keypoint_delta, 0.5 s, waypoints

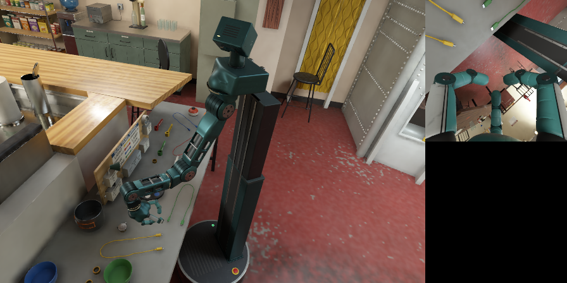R -163 1051 748, 68 71 21, 67 -71 21, 30, tips 0 -24 136, 20 12 136, -20 12 136. Base. Camera 1269, 5 61 79, 100 -8 0

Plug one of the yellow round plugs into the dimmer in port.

R501499501503498501497504499t500500500i500501500m500501500 B559495404
